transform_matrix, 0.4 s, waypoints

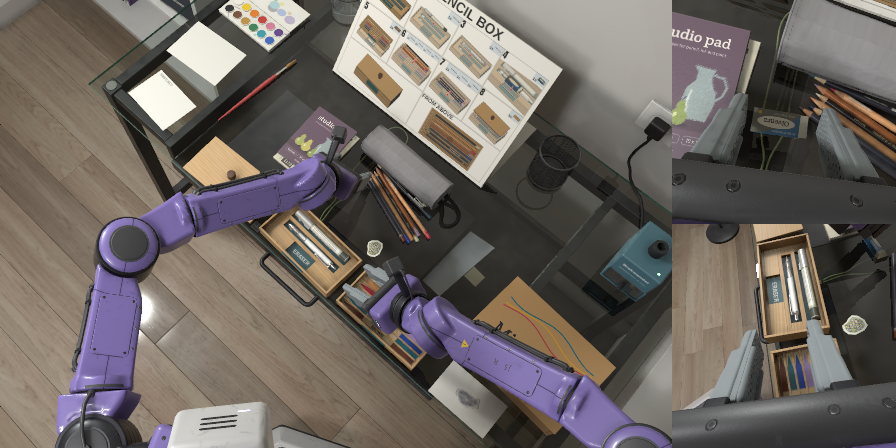R 467 -18 879, 35 68 -64, 89 -46 0, 41. L 717 79 788, 61 -19 -77, -30 -95 0, 64. Base. Camera 98 -81 2058, 36 11 -93, 31 -95 1
right matrix: 0.300 0.886 0.355 0.467 0.568 -0.464 0.680 -0.018 0.767 -0.002 -0.642 0.879; gripper: 0.041
left matrix: 0.731 -0.300 0.613 0.717 -0.230 -0.954 -0.192 0.079 0.642 -0.001 -0.766 0.788; gripper: 0.064
base: 0.000 0.000 0.000

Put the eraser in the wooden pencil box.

right matrix: 0.299 0.886 0.354 0.467 0.568 -0.464 0.680 -0.018 0.767 -0.002 -0.642 0.879
left matrix: 0.729 -0.298 0.616 0.724 -0.229 -0.955 -0.191 0.078 0.645 -0.002 -0.764 0.775
